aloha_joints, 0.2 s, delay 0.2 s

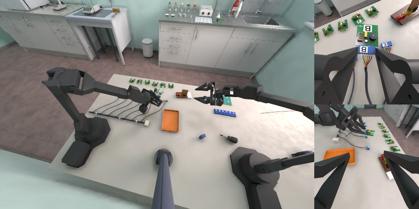R joints 28 5 118 82 48 63, 375 -132 167, 10 89 -45, 99 -7 8, 66. L joints 61 13 116 112 -36 85, 380 124 79, 72 -16 -68, -38 -90 -19, 31. Camera -89 15 658, 56 12 -82, 21 -98 0
[1.064, 0.229, 2.023, 1.956, -0.635, 1.492, 0.48, 0.488, 0.080, 2.068, 1.437, 0.844, 1.098, 1.00]

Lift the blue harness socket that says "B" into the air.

[1.068, 0.143, 2.112, 1.828, -0.561, 1.364, 0.33, 0.591, 0.174, 1.908, 1.334, 0.812, 1.060, 1.00]
